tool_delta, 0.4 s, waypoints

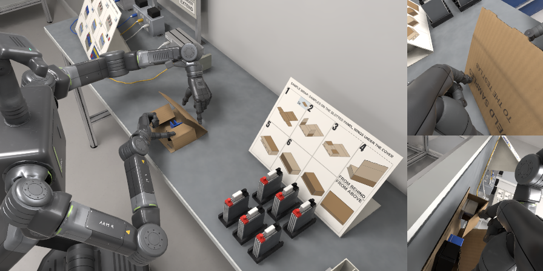R -149 1010 1011, 73 36 58, -62 0 78, 69, tips 12 -8 122, 15 108 123, 6 44 74, -10 40 66, -22 39 59. L -47 1018 1092, -23 97 -11, -53 -3 85, 72, tips 15 12 123, 15 -107 123, 6 -43 74, -10 -40 66, -21 -40 59. Base. Camera 1055, 0 72 69, 100 0 0

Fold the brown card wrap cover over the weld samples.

R509498504501504498501t510499500i508503499m500500500r500500500l500500500 L492499507513494516500t500500500i501496498m500500500r500500500l499500499 B500501500
